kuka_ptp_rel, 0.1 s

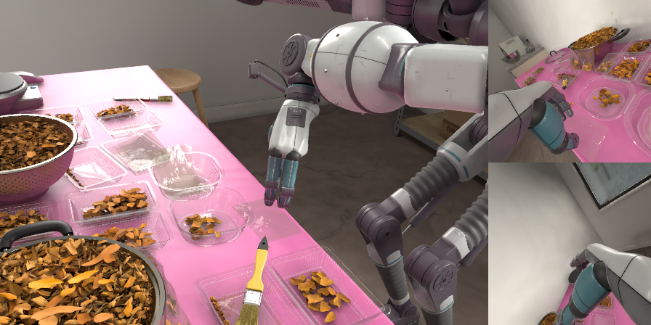R joints 115 62 -46 143 33 -115 148, 653 -297 1194, 91 20 -36, 22 -98 0, 119, tips 21 -14 152, 30 130 154, 6 130 155. L joints 135 34 -106 125 66 -108 152, 645 106 822, 11 -2 -99, -49 -87 -3, 39, tips 21 -28 153, 30 -87 154, 6 -88 154. Torso joints 277. Camera 1079 800 1330, -41 -77 -49, -90 44 5

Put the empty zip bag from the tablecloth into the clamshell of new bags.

R: PTP_REL {A1 -0.12, A2 -0.07, A3 -0.15, A4 -0.07, A5 -0.17, A6 0.07, A7 0.02}
L: PTP_REL {A1 -0.52, A2 -0.13, A3 -0.90, A4 -0.38, A5 -0.83, A6 0.76, A7 0.23}
L: GRIP(38.3)
